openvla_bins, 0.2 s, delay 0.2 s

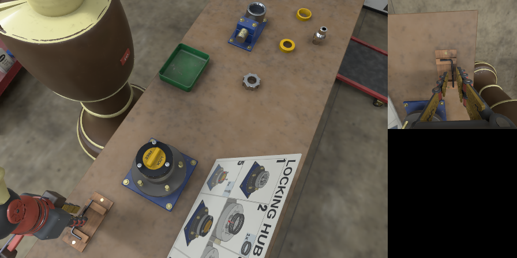R -293 219 639, 2 34 94, -88 -44 18, 22. Camera 726, 1 -40 -91

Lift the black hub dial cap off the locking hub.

150 101 107 114 153 184 125
